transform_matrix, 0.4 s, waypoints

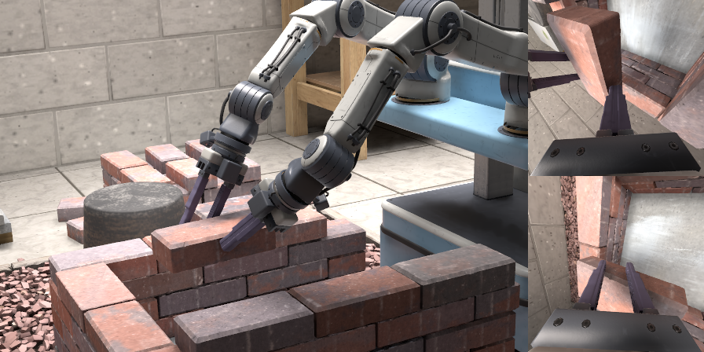R 923 34 360, 50 1 -87, -87 -4 -50, 36. L 911 158 364, 47 -59 -65, -3 73 -68, 0. Camera 1441 1455 891, -40 -87 -28, -90 43 -4
right matrix: 0.040 -0.866 0.499 0.923 -0.999 -0.044 0.005 0.034 0.017 -0.499 -0.867 0.360; gripper: 0.036
left matrix: -0.882 -0.030 0.471 0.911 -0.341 0.730 -0.592 0.158 -0.326 -0.683 -0.654 0.364; gripper: 0.000

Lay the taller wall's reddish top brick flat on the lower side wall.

right matrix: 0.030 -0.857 0.514 0.941 -0.999 -0.031 0.008 -0.028 0.009 -0.514 -0.857 0.364; gripper: 0.035
left matrix: -0.890 0.002 0.456 0.927 -0.322 0.706 -0.631 0.069 -0.323 -0.708 -0.628 0.369; gripper: 0.001
